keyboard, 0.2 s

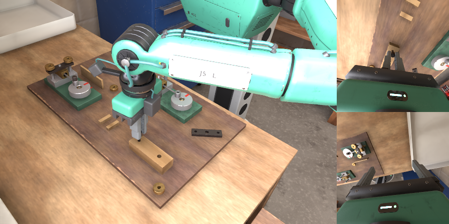R -411 234 842, 0 100 0, -68 0 73, 110. L -43 447 428, 0 100 0, 52 0 85, 11. Camera 518, 3 67 74, 100 -5 0

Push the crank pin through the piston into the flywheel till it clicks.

L> d4 r18 w7 q1 x11
